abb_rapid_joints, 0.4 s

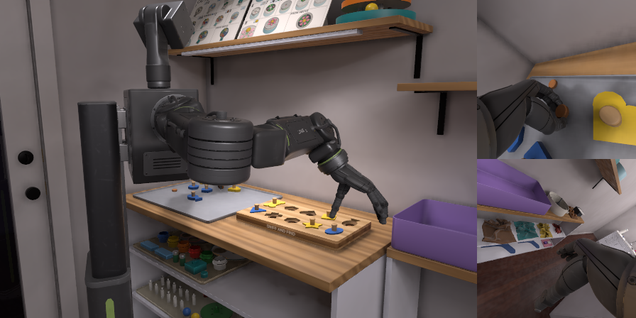R joints 113 97 -116 135 51 -77 74, 402 -398 218, 0 1 -100, 85 -52 0, 81, tips 13 -10 103, 18 89 104, 3 90 105, -11 90 102, -24 88 86. L joints 48 70 -76 50 54 -47 82, 430 710 17, 0 0 -100, -19 -98 0, 19, tips 12 -24 104, 20 -57 105, 5 -54 104, -9 -33 53, -18 -34 47. Torso joints 816. Base. Camera -88 -1034 480, 33 93 -18, 94 -33 -1
T_ROB_R: MoveAbsJ [113.0,97.2,-116.1,134.8,50.6,-77.5,73.9], vmax, fine, tool0;
T_ROB_R: g_MoveTo 80.6;
T_ROB_R: Set_thumb [12.6,-10.4,103.3];
T_ROB_R: Set_index [17.7,89.0,104.3];
T_ROB_R: Set_middle [3.3,89.6,105.3];
T_ROB_R: Set_ring [-10.5,89.9,102.2];
T_ROB_R: Set_little [-23.7,87.8,85.8];
T_ROB_L: MoveAbsJ [48.0,69.8,-76.4,50.0,53.7,-47.0,82.4], vmax, fine, tool0;
T_ROB_L: g_MoveTo 19.0;
T_ROB_L: Set_thumb [12.3,-24.1,103.7];
T_ROB_L: Set_index [19.7,-56.9,105.2];
T_ROB_L: Set_middle [5.4,-54.4,103.9];
T_ROB_L: Set_ring [-8.6,-33.4,52.5];
T_ROB_L: Set_little [-17.7,-33.5,47.2];
Set_torso [815.6];
Set_base [0.0,0.0,0.0];

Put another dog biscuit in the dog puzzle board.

T_ROB_L: MoveAbsJ [50.9,78.7,-74.6,67.5,51.3,-53.6,82.5], vmax, fine, tool0;
T_ROB_L: g_MoveTo 4.0;
T_ROB_L: Set_thumb [14.2,-33.9,101.0];
T_ROB_L: Set_index [19.1,-48.5,103.4];
T_ROB_L: Set_middle [5.4,-51.8,103.3];
T_ROB_L: Set_ring [-8.6,-33.4,50.5];
T_ROB_L: Set_little [-17.7,-33.5,45.2];
Set_base [0.1,-0.1,0.0];
